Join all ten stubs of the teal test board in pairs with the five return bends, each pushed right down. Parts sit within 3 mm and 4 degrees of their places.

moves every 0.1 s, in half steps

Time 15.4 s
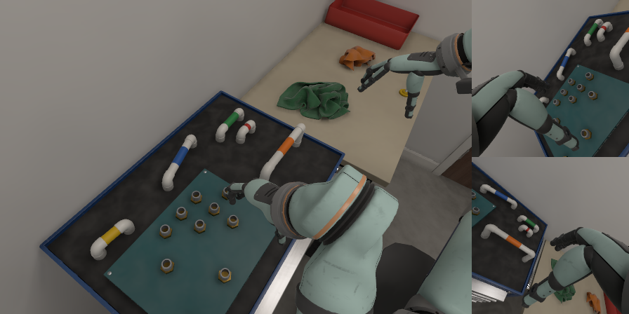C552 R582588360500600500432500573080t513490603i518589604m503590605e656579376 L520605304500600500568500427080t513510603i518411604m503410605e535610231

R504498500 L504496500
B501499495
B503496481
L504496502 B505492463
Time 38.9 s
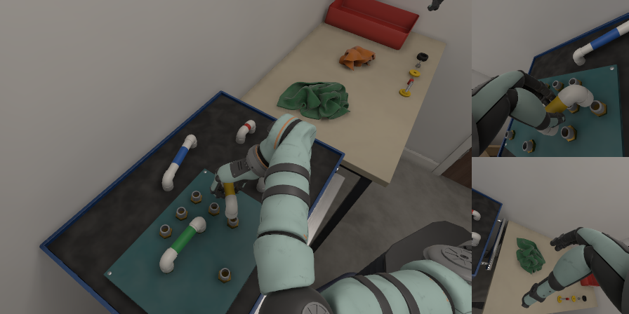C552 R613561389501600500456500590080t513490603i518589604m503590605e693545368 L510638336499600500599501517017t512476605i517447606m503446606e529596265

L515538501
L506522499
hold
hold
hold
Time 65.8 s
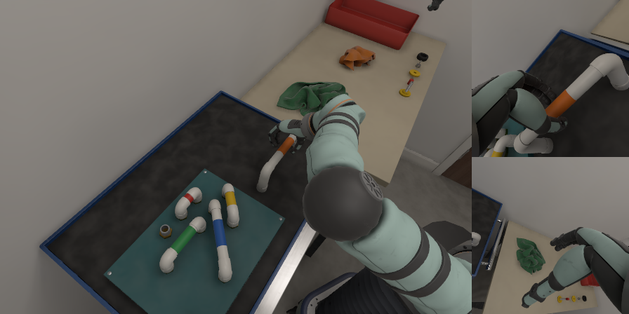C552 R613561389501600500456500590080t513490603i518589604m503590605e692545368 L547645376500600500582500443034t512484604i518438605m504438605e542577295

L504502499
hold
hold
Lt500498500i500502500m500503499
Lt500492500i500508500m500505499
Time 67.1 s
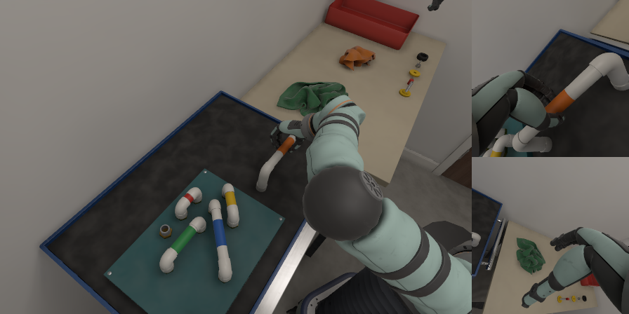C552 R613561389501600500456500590080t513490603i518589604m503590605e692545368 L547645376500600500582500443019t513476604i518446605m504444605e542577296

L502470500t500496499
L499446496e502492489
L496422491500496502500i500504499m500502499e499488478
L482406473500490502500e499486464
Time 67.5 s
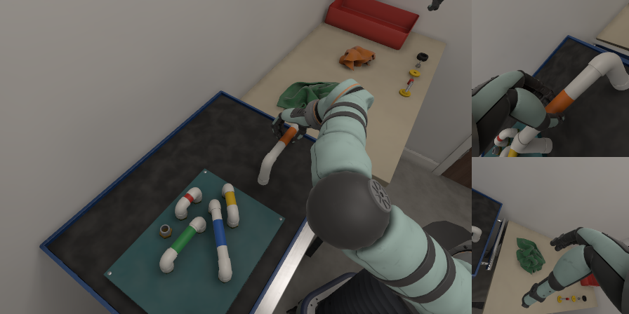C552 R613561389501600500456500590080t513490603i518589604m503590605e692545368 L546632375499600500583501444018t512476604i517446605m504445605e542575292

L468402453500484500500e498486449
L449420431500476500500e490500439
L436444415500470500500
L428468407498466500500
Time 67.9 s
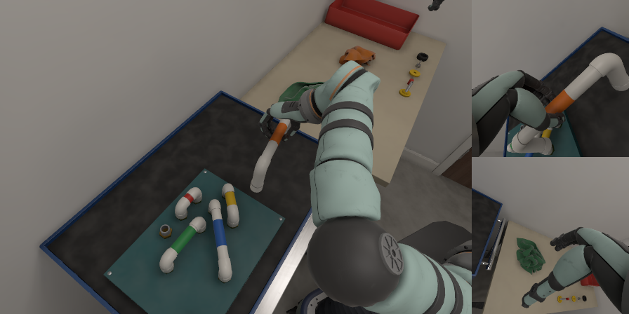C552 R613561389501600500456500590080t513490603i518589604m503590605e692545368 L534618359500600501592500461018t512477604i518446605m504445605e540575278

L425486405498464500500
L423494405498464500500
L425496403498464502500
L425498401498464502500
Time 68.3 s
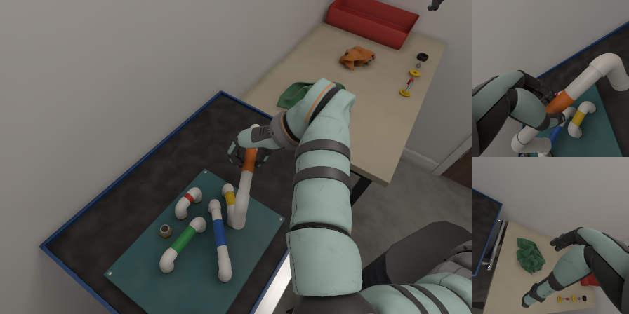C552 R613561389501600500456500590080t513490603i518589604m503590605e693545368 L519617341500600501599500483018t512477604i518446605m504445605e536584262

L425498401498464500500
L423498402498464500500
L425498403498464502500e497548458
L428502407498464502500
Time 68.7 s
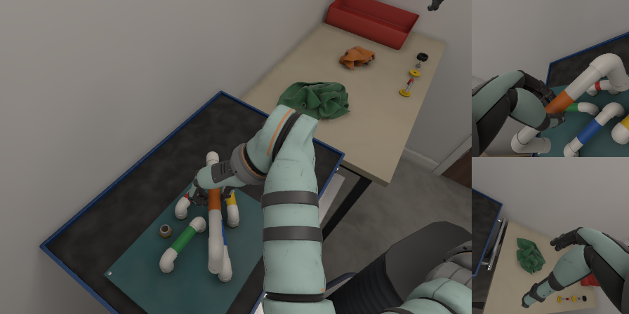C552 R613561389501600500456500590080t513490603i518589604m503590605e693545368 L500617317500600501599500513018t512477604i518446605m504445605e534597251

L431508410498466502500
L438518419498470502500
L446532427498472500500
L461546447498480500500
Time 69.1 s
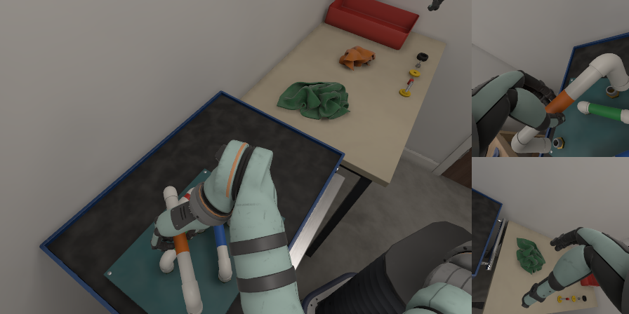C552 R613561389501600500456500590080t513490603i518589604m503590605e693545368 L487623300501600501594499533018t512477604i518446605m504445605e535605243

L474554464498488502500
L490546482498492502500
L501530494
L504512499
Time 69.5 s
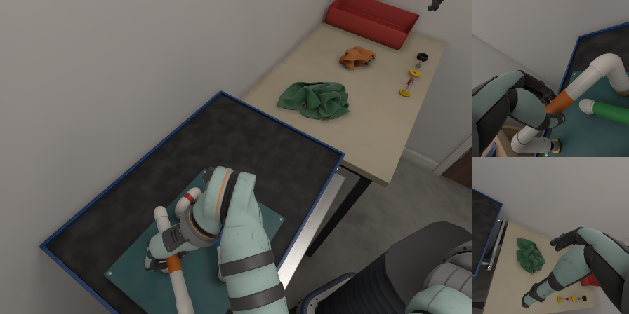C552 R613561389501600500456500590080t513490603i518589604m503590605e693545368 L484633297500600500593500538018t512477604i518446605m504445605e536610240

L504500499
Lt501495499m500500501
hold
hold
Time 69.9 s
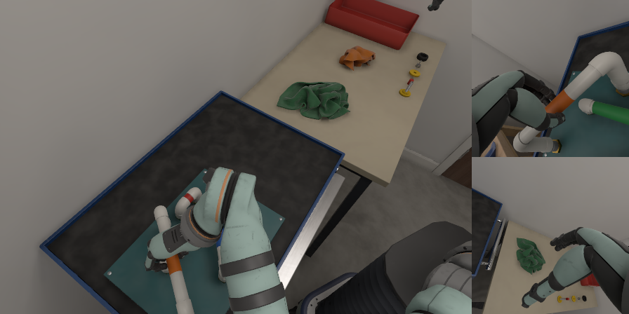C552 R613561389501600500456500590080t513490603i518589604m503590605e693545368 L484633297500600500593500538018t512476604i518446605m504445606e536611240

L504500499
L504504499502500502500
L504506499
L504506499
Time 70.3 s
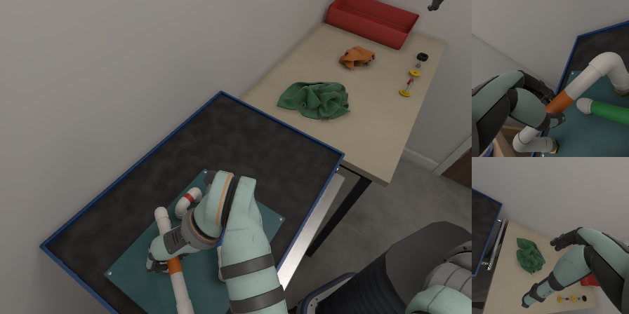C552 R613561389501600500456500590080t513490603i518589604m503590605e693545368 L484635297499600501593500538018t512476604i518446605m504445606e536612240

L504506499
L504508499m500501499
L504510499
L504512499
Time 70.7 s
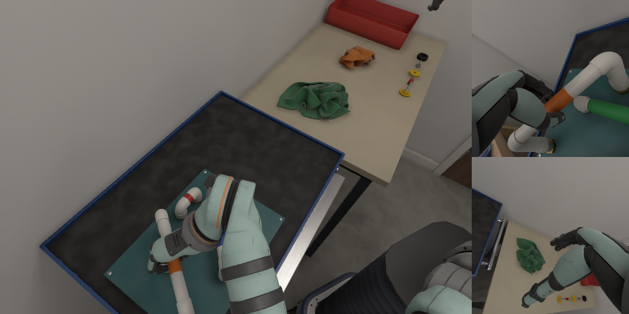C552 R613561389501600500456500590080t513490603i518589604m503590605e693545368 L485637297499600501593500538017t513475604i518447605m504445605e536613239

L504512497
L504510497t499498500i500503500m500501500
hold
Lt499498500
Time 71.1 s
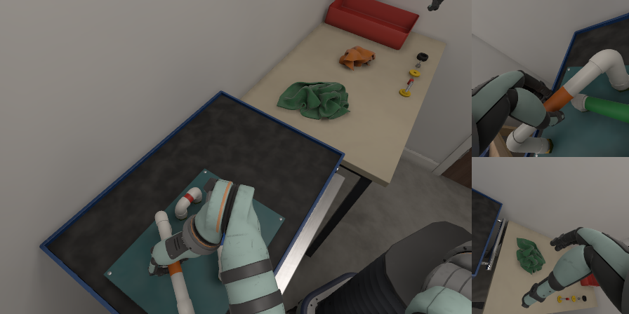C552 R613561389501600500456500590080t513490603i518589604m503590605e693545368 L485640297499600501593500538014t513474604i518448605m504446605e536614239

Lt500497499i500503499m500501500
Lt500496499i500504499m500502500
hold
hold
L505500497502500502500
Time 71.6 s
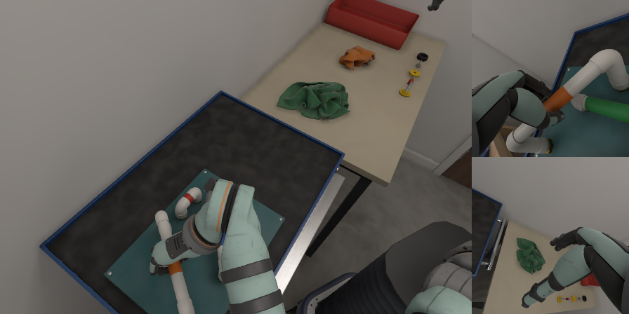C552 R613561389501600500456500590080t513490603i518589604m503590605e693545368 L485640297499600501593501538012t513473604i518449605m504448605e536614239

L507504494505498505500
L505508495e503522493
L504508497
hold
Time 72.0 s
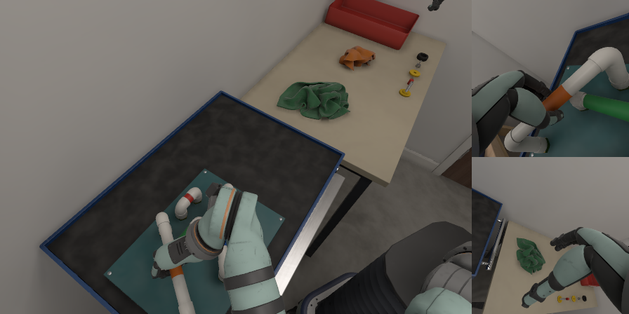C552 R613561389501600500456500590080t513490603i518589604m503590605e693545368 L485642297497600503592502538009t513472604i518451605m504448605e537618237

L502498500
hold
L504496499
hold
Lt500499500i500501500
Lt500501500i500499500m500499500
Lt500502500i500498500m500498500
Lt500503500i500497500m500497500
Lt500503500i500497500m500497500
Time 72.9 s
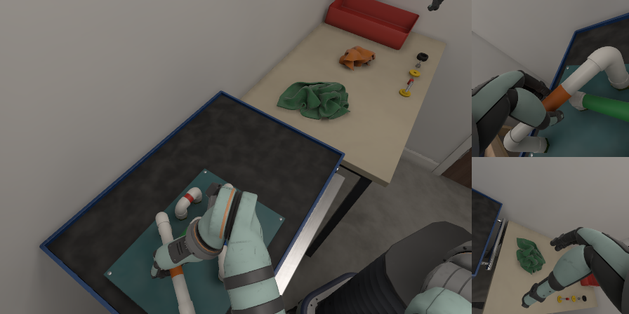C552 R613561389501600500456500590080t513490603i518589604m503590605e693545368 L485642297497600503592502538012t512473603i518450605m504447605e537618238

Lt500509500i500490500m500493500
Lt500514501i500485501m500488501
Lt500514501i500485501m500487501
Lm500491500
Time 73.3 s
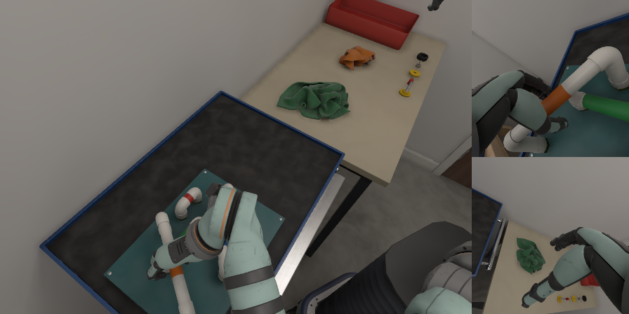C552 R613561389501600500456500590080t513490603i518589604m503590605e693545368 L485642297497600503592502538040t512486604i518434606m504434606e537618238

hold
hold
hold
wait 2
L504486497
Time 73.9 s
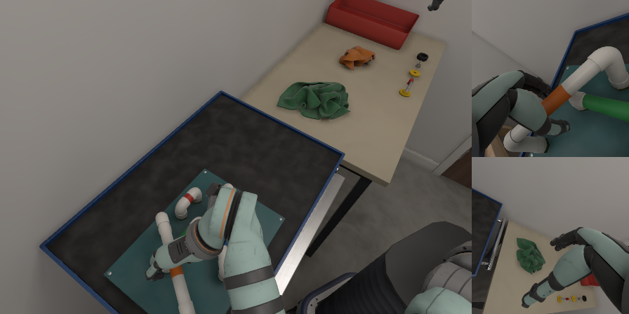C552 R613561389501600500456500590080t513490603i518589604m503590605e693545368 L485642297497600503592502538045t512489605i518432606m504431605e537618238

L504472497
L504448499
L506426499
L512404498
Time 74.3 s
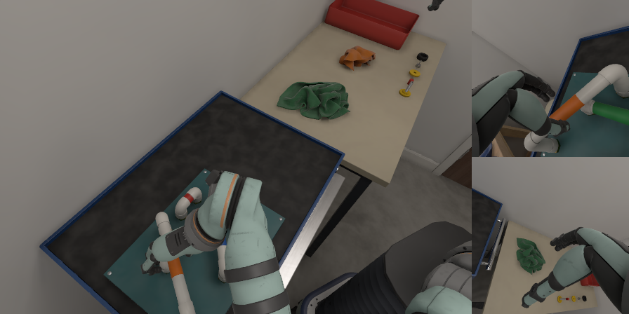C552 R613561389501600500456500590080t513490603i518589604m503590605e693545368 L485632297497600503592501538045t512489605i518432606m504431605e536613239

L524394497
L550406496498500498500
L577428496e517438492
L585452497495500497500e523440483
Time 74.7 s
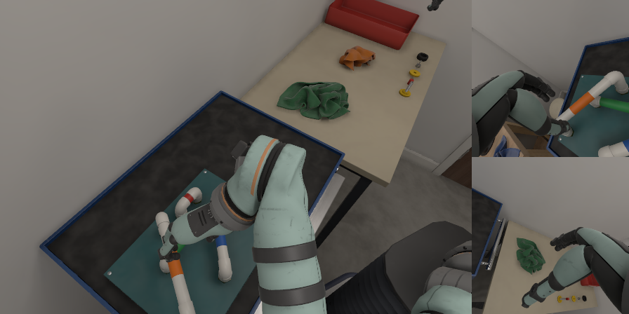C552 R613561389501600500456500590080t513490603i518589604m503590605e693545368 L497612296498600502592501538045t512489605i518432606m504431605e538601239

R505498497500500502500 L579472498e522450485
R504498499 L557486499497500496500e514472491
L534494497e505490497
L516498499
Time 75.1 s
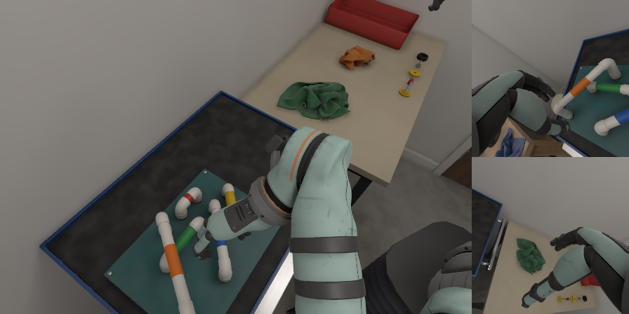C552 R613561389500600500457500590080t513490603i518589604m503590605e693545368 L508610296499600501593500538045t512489605i518432606m504431605e541594237

hold
hold
L504496497
hold
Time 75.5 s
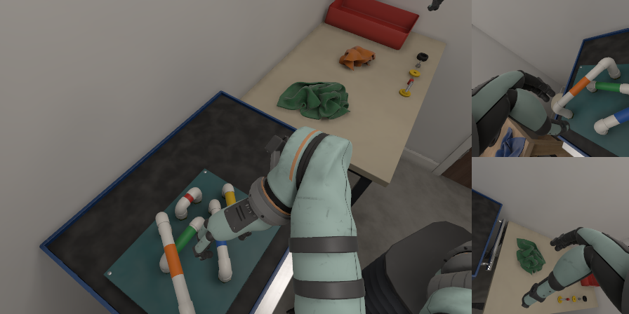C552 R613561389500600500456500590080t513490603i518589604m503590605e693545368 L507610296500600501592500538045t512489605i518432606m504431605e542594237

hold
hold
hold
hold
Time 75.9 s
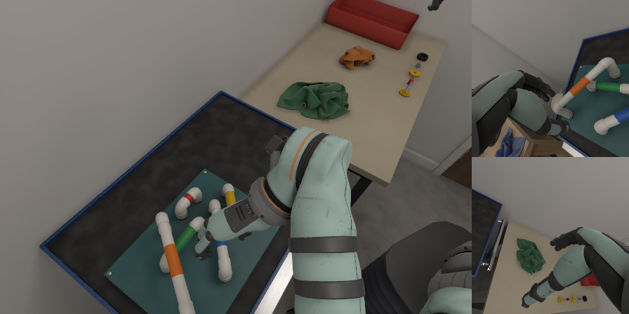C552 R613561389500600500457500590080t513490603i518589604m503590605e693545368 L507610296500600501592500538045t512489605i518432606m504431605e542594237

hold
hold
hold
hold
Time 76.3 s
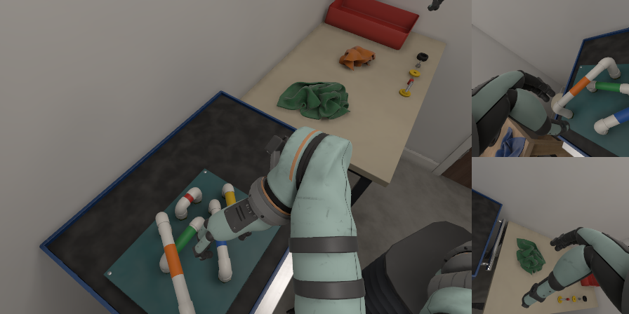C552 R613561389500600500457500590080t513490603i518589604m503590605e693545368 L507610296500600501592500538045t512489605i518432606m504431605e542594237

done
